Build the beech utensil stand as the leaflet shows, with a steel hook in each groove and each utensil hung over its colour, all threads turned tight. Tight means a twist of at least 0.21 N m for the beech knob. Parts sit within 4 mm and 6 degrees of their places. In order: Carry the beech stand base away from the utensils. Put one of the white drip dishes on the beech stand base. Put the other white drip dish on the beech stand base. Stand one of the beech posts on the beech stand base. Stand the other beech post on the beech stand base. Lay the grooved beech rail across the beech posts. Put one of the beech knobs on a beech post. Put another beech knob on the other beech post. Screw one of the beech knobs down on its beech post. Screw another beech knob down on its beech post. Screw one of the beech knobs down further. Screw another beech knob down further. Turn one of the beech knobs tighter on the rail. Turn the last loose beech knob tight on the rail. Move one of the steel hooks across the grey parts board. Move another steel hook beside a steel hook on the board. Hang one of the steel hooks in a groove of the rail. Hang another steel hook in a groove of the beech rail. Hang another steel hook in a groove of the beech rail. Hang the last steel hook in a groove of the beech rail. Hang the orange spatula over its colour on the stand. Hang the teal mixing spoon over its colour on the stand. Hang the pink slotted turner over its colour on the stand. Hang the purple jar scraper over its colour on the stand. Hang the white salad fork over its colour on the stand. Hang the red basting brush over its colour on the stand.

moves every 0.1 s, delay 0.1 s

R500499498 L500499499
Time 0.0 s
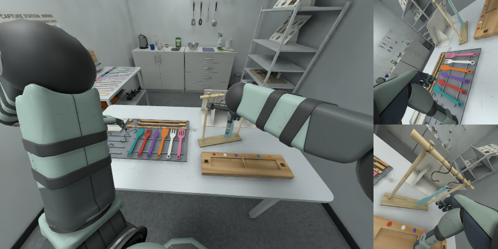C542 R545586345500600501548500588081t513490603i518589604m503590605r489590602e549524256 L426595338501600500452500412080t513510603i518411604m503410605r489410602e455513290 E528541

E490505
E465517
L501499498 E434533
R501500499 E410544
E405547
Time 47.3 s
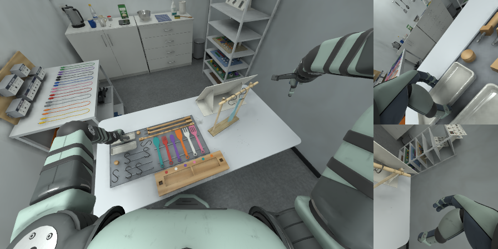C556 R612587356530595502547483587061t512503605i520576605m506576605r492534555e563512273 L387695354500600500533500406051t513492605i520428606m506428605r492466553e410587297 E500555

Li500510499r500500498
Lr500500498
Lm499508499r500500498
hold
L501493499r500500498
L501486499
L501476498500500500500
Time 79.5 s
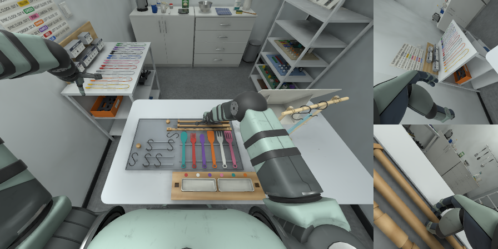C556 R531669373500600503500497600017t513526604i520556605m506556605r492534556e542565306 L388587358469595503546517413065t513500605i520422606m506421606r492466555e422514272 E500555

R501502498
R501500498t499494502
R501497498
Rt499493501
R501498498
Rt500500499
hold
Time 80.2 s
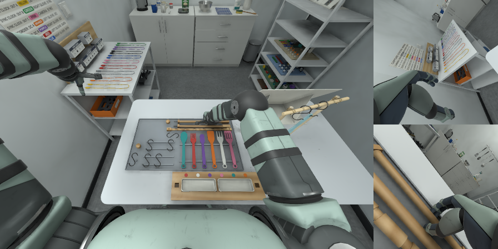C556 R531669372500600503500497600023t512520605i520556605m506556605r492534556e542564306 L387587357469595503546517413065t513500605i520422606m506421606r492466555e422513271 E500555

Rt501503499
Rt501504500m500498500
Rt500505500i500496500m500495500
Rt500505500
Rt500505500m500495500
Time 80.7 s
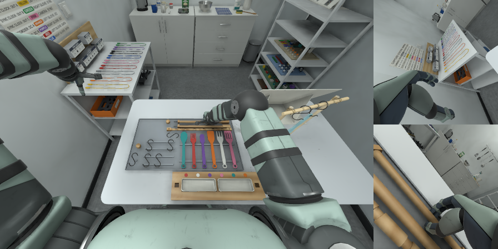C556 R531669372500600503500497600015t512525605i520553605m506553605r492534556e542564306 L387587357469595503546517413065t513500605i520422606m506421606r492466555e422513271 E500555

Rt500505500i500496500m500501500
Rt500500499
Rt500504499i500499500m500497499
Rt501510497i499497499m499493498r500500498
Rt502517495i499494498m499491497
Rt502519493i499493497m499491496r500500497
Rt502518494i499492497
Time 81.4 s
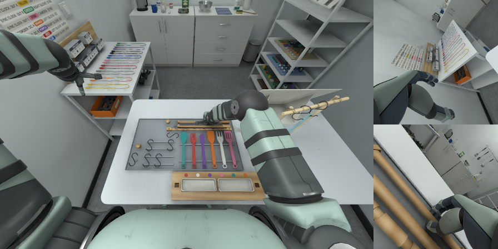C556 R531669372500600503500497600011t513528604i520552605m505551605r492534554e542564306 L387587357469595503546517413065t513500605i520422606m506421606r492466555e422513271 E500555

Rm500491496r500500498
Rr500500498
Rr500500498
hold
R501498499r500500498
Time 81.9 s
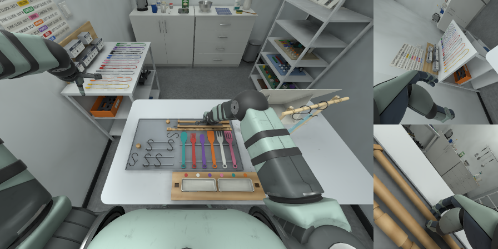C556 R531669372500600503500497600011t513528604i520552605m506551605r492534551e542564306 L387587357469595503546517413065t513500605i520422606m506421606r492466555e422513271 E500555

R501492499
R501485499
R500476498500500501500r500501498
R499470497499500502500
R497467492497500505500
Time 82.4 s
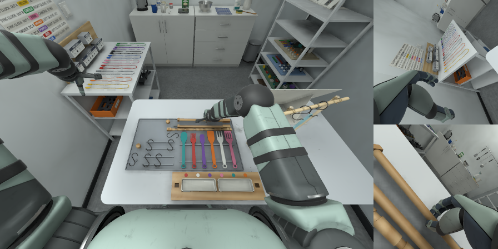C556 R531660371499600503500497600011t513528604i520552605m506551605r492535548e543556304 L387587357469595503546517413065t513500605i520422606m506421606r492466555e422513271 E500555

R494470486494499508500
R492475482492499510500t501517494r500501499
R492480481491499511500
R491482481491500512500
R491482481491500512500
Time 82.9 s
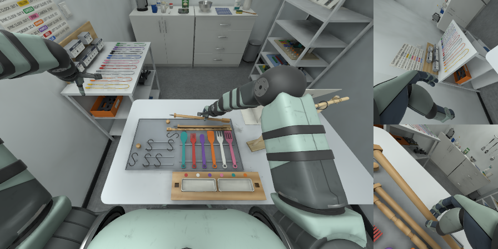C556 R525647363481598489498511599011t513528604i520552605m506551605r492536547e550543301 L387587357469595503546517413065t513500605i520422606m506421606r492466555e422513271 E500555

R491482480491499512500
R490481480491499512500
R491482480491499512500
R491483480491499512500
R490483480491499511500
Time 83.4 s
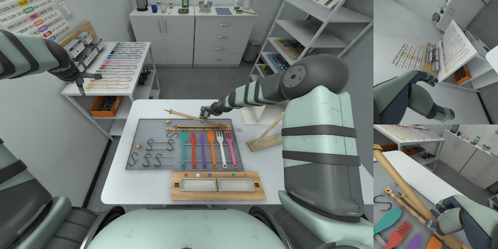C556 R519638352461588473493526596011t513528604i520552605m506551605r492536547e561537297 L387587357469595503546517413065t513500605i520422606m506421606r492466555e422513271 E500555

R490482481491499511500
R491482481492499512500
R492482481493500513500
R493482482494500513500
R493482484495499514500
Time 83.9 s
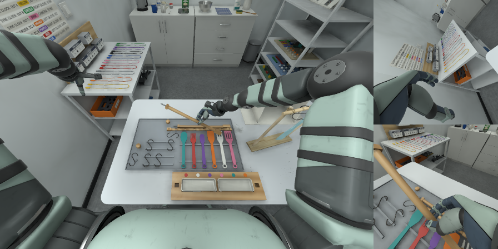C556 R514628342444573462485536592011t513528604i520552605m506551605r492536547e570534293 L387587357469595503546517413065t513500605i520422606m506421606r492466555e422513271 E500555

R493483485496499514500
R494483486496499514500
R495482486497499514500
R496483487498500515500
R496483488499500515500
